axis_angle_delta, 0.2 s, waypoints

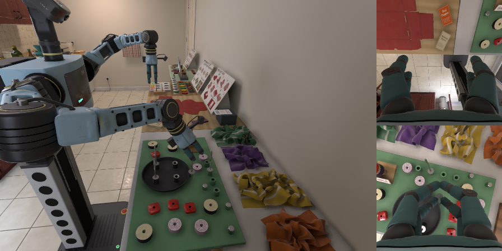R 566 -267 1037, 49 12 -86, 25 -97 0, 0, tips 19 -5 131, 19 8 131, -19 9 131, -19 -9 131. L 401 304 1170, 0 0 -100, 0 -100 0, 112, tips 19 66 131, 19 -66 131, -19 -66 131, -19 66 131. Base. Camera 455 -787 1444, 13 87 -48, 99 -14 2

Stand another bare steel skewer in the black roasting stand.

right position: -5.4 3.1 -0.9; rotation: 0.22 0.47 0.86 0.6; thumb: 0.0 0.2 -0.1; index: 0.0 -0.3 -0.2; middle: 0.0 -0.4 -0.2; ring: 0.0 0.4 -0.2
left position: 0.0 0.0 0.0; rotation: 0.30 -0.95 -0.01 0.1
base: 0.0 0.0 0.0
